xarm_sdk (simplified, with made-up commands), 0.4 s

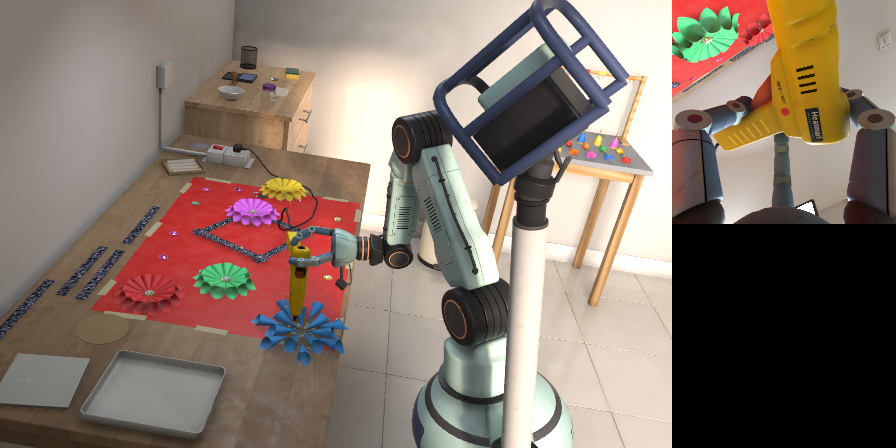R 376 -264 929, 98 16 -8, -2 51 86, 64, tips 0 -46 146, 55 31 147, -11 3 143. Base. Camera 218 1137 1722, 4 -89 -45, -99 -11 13
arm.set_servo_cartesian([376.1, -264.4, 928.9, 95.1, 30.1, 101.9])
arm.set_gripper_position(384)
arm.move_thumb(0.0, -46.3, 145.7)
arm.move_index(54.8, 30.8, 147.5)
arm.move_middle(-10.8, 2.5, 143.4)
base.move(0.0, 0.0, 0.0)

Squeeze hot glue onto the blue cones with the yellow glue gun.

arm.set_servo_cartesian([376.0, -263.3, 930.2, 95.1, 30.0, 101.9])
arm.set_gripper_position(296)
arm.move_thumb(0.0, -20.0, 138.9)
arm.move_index(27.9, 11.5, 146.5)
arm.move_middle(5.7, -9.5, 130.9)
